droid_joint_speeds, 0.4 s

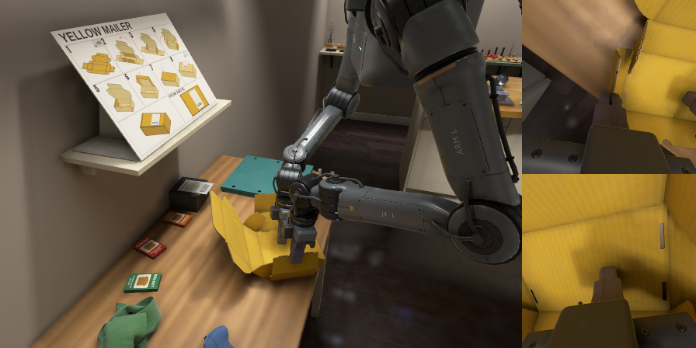R joints 3 17 -59 83 -24 -54 65, 245 0 836, 7 22 -97, 31 -93 -19, 0. L joints -30 27 -31 117 2 -76 56, 197 174 935, 9 3 -100, 31 -95 0, 2. Torso joints 766. Base. Camera 195 824 1569, 12 -85 -51, -99 -14 0

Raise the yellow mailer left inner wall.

[0.00, 0.00, 0.00, 0.00, 0.00, 0.00, 0.00, 1.00, 0.00, 0.01, -0.01, 0.01, 0.01, -0.01, 0.01, 1.00, 0.000, 0.000, 0.000, 0.000]
